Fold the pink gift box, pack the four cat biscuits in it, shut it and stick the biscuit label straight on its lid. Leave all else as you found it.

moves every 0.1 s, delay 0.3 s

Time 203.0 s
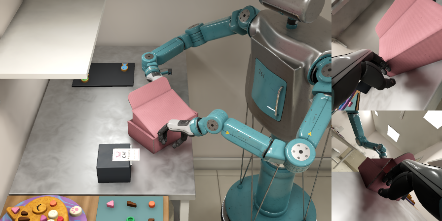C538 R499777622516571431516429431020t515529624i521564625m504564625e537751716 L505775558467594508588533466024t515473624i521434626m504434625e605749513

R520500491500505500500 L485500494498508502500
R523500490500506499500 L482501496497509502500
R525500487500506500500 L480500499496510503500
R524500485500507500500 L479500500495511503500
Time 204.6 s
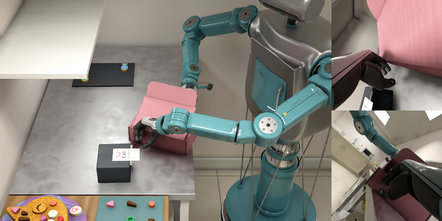C538 R524777598489571430489429430020t515529624i521564625m504564625e533743718 L480775559460592495556520419024t515473624i521433625m504434625e580736530

R500501499 L500500501499500500500
R502500494500502500500 L495500504497502501500
R504500488500504500500 L489499508495504501500
R505500485500506500500 L488498512493505500500
R505501485500507500500e491504483 L491498516492506500500
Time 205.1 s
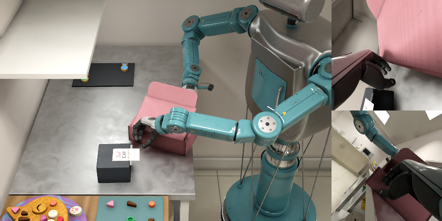C538 R524777597489571430489429430020t515529624i521564625m504564626e532743717 L479775560460591494555519419024t515473624i521433626m504434625e579736531

R505501485500507500500e493507483 L493499519492506500500
R505500485500507500500m499501500e493507481 L494499520492506500500i499500500
R504500485501507500500e493506480 L496500521492506500500
R503500485501507500500 L497500519492506501500e493490514
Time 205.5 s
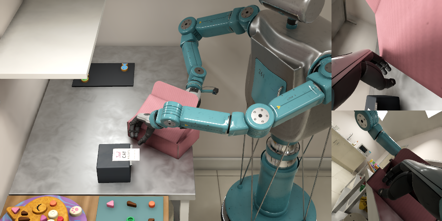C538 R526777591483570431483429432020t515529624i521564625m504565626e528744710 L475774565459590489548511413024t515473624i521433626m504434625e573732540

R502500486500507500500 L499500518493505501500e494489510
R500500488500506500500m500501499 L500500515494504500500i501500500e496490508
R500500493500503500500 L500500509497503500500e497494505
Rm501500500
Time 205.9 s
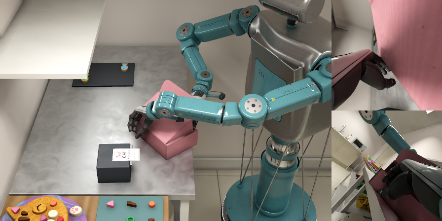C538 R528777585476571434476429433020t515529624i521564625m503565625e526747701 L473774573457588482541501409024t515473624i520434625m504434625e570728546

hold
L500501500499500500500
hold
hold
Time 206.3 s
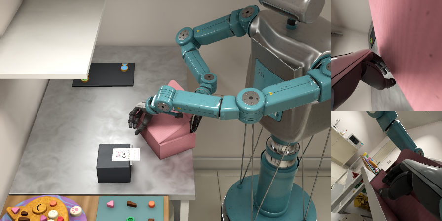C538 R528777582473571435473429435020t515529624i521564625m504565625e526748699 L473774576456588480537498407024t515473624i521434625m504434625e569726547

R502498504t500497500i500503500m500503500 L499501496t500503500i500497500m500497500
R504495509501499500500t500491500i500509500m500509500 L498500491500500500500t500508500i500490500m500492500
R504489516504491499500t500486500i500514500m500514500 L502500486502498498500t500513500i500483499m500487500e502496492
R503483519507483498500t500483500i500517500m500516500e491456524 L508499482503496496500t500517500i500482499m500484500e504496484
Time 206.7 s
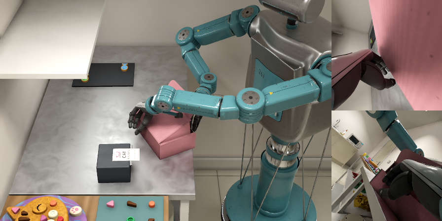C538 R528777582473571435473429435021t515529624i521564625m504565625e526748699 L473774576457588480538497407024t515473624i521434625m504434625e569726548

R503480520509481498500t500482500i500517500m500517500e489445521 L510499480504496495500t500518500i500484500m500483500e506498481
R503479518509482498500t500482500i500518500m500517500e491442515 L510500481504496495500t500514500i500490501m500487500e506500483
R502479516509483498500t500485500i500517500m500518500e493440507 L510500482503497496500
R501477511509487499500t500483499i500513500m500517500e493433497 L509500485503497496500
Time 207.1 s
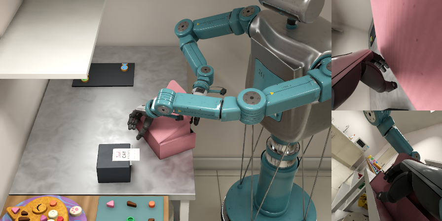C538 R529771589484576436484435426053t515513625i521581625m504581625e523732708 L475774570461590481541498409056t515488625i521415625m504418625e571725542

R500476507510492499500e496433489 L508500487503497496500
R499476505510494500500i500505499 L507500488502497497500
R499474505510494500500 L506499488502498497500
R499467504512494501500 L507501488503498497500
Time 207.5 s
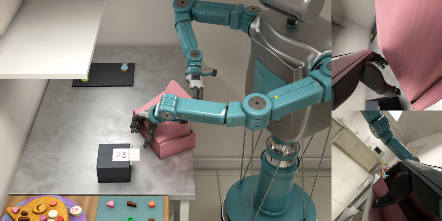C538 R531763596499584445500445416096t515491624i521602625m504603626e520706708 L479774563467593484545500411076t515499625i521408626m504408625e573725536

R498458502516495501500t500499500 L508500486503497497500
R496455498519497502500 L508500487502497497500
R490456492522502504500 L505500491502498497500
R482465485522508507500e541441449 L503500496
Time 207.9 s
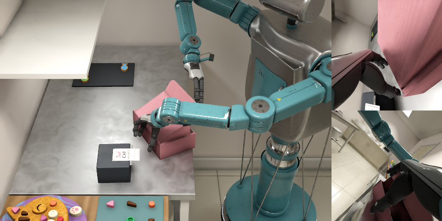C538 R531750598503592460507460409096t515488623i521605624m504606625e526678701 L482774558472595486548502413076t515499625i521408626m504408625e576726532

R476481477520515509500e539456438
R472496471518519511500e534472430
R470503468516520512500e528487429
R470507469514520512500e518501434
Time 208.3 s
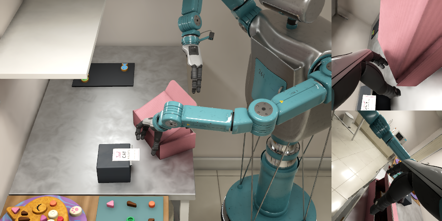C538 R523734594492600494499494400096t515488623i521605624m504606625e543653680 L485774554475596488551502414076t515499625i521408626m504408625e577726531

R472513471513518510500e508512442
R478517476509513507500e499518455
R487520485504506504500e493516474
R495518493e492511489
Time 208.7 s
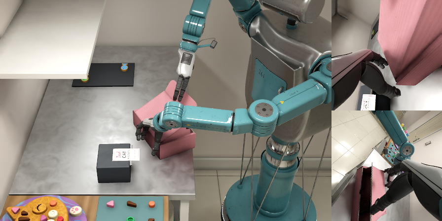C538 R510737582478595521470514406096t515488623i521605624m504606625e551652653 L485774554475596488551502414076t515499625i521408626m504408625e577725531

R499509498
R500503499 L500500500
hold
hold
